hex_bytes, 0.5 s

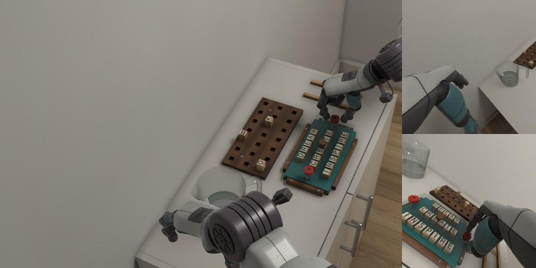R 262 1169 1053, -5 100 0, -92 -5 40, 14, tips 19 34 153, 25 81 155, 9 56 86. L -77 935 527, -1 100 -1, 76 0 -65, 119, tips 22 14 152, 30 -130 154, 6 -130 154. Camera 1242, -7 75 65, 100 9 0

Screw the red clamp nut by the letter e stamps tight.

7FE800800800800801FFF7A68B97FF8687457F28008008008027FE800800800801000800800800800800800800800800
